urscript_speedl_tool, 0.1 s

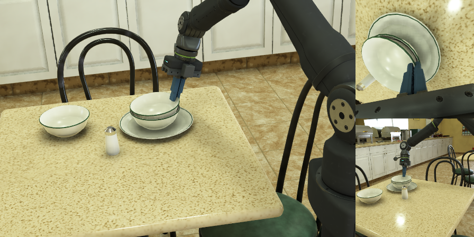R -48 757 1619, -28 95 -15, 84 32 44, 2. Camera 1565, -2 46 89, 100 5 0

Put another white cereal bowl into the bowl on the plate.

speedl(in_tool([0.000, 0.003, 0.014, -0.02, 0.03, 0.08]), a=5)
rq_move(162)
